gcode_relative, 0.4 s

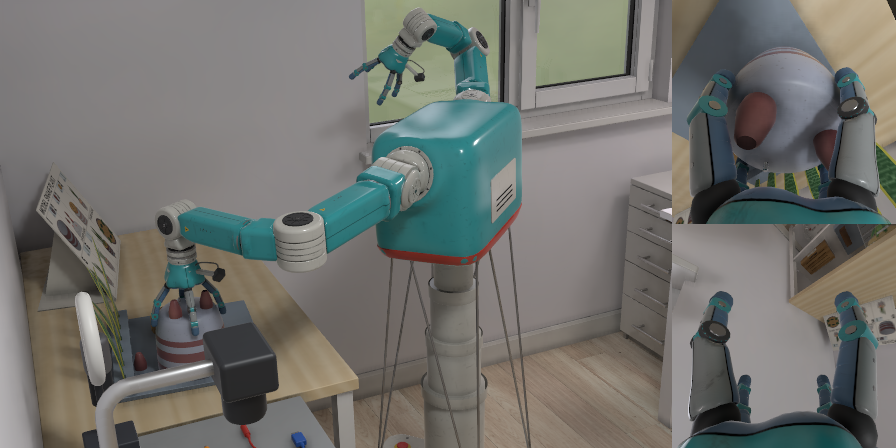R 329 -278 434, 64 1 -76, 53 72 46, 126, tips 0 -73 123, 72 0 123, 0 72 123, -72 0 123. L 373 578 123, 1 0 -100, -72 69 0, 126, tips 0 72 123, 70 0 123, 0 -76 121, -71 0 123. Base. Camera -674 1853 920, 44 -82 -35, -89 -46 -5

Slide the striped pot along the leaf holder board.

T2 G91 G1 X0.0 Y0.0 Z0.0 A0.0 B0.0 C0.0 S122.6
T2 M100 (thumb) 0.0 -3.6 -0.3
T2 M100 (index) 1.3 0.0 -0.5
T2 M100 (middle) 0.0 6.3 1.0
T2 M100 (ring) -4.9 0.0 -0.9
